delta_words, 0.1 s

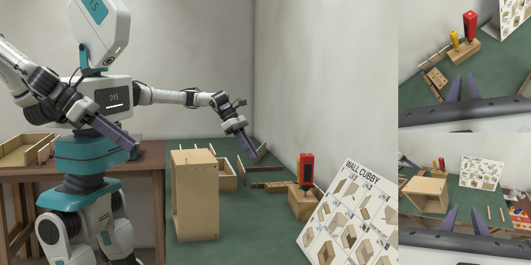R -186 228 1007, 76 64 8, 10 0 -99, 40. L 205 393 1488, 49 82 -30, -50 -1 -86, 17. Base. Camera 577, 0 20 98, 100 2 0

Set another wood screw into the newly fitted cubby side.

R tipaway 0 L right 30 down 34 away 40 ccw 4 B500500500
